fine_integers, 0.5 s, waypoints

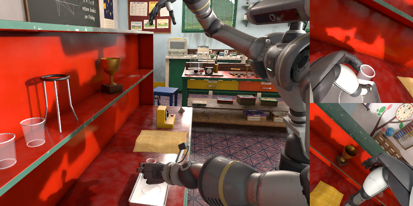R 584 -173 1343, 0 0 -100, 100 0 0, 81, tips 13 -10 103, 18 89 104, 3 90 105, -11 90 102, -24 88 86. L 569 167 861, 23 -86 -46, -97 -26 1, 35, tips 13 -16 104, 20 -64 105, 5 -63 105, -8 -35 48, -18 -35 43. Camera 438 846 1291, 17 -94 -28, -98 -17 0
58393,-17340,134328,-22197,-22221,-51,8060,1252,-1036,10329,1775,8899,10427,330,8962,10528,-1055,8990,10218,-2367,8784,8576,56910,16672,86102,17845,-13634,10833,3505,1285,-1568,10405,1951,-6353,10474,527,-6312,10473,-840,-3509,4782,-1830,-3484,4326

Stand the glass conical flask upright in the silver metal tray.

58393,-17330,134325,-22196,-22221,-51,8060,1252,-1034,10330,1776,8898,10428,330,8961,10529,-1056,8989,10218,-2367,8783,8577,55964,20709,88571,17840,-13636,10837,5997,1278,-261,10409,1953,-7514,10476,530,-7611,10480,-837,-3384,5442,-1835,-3331,4798
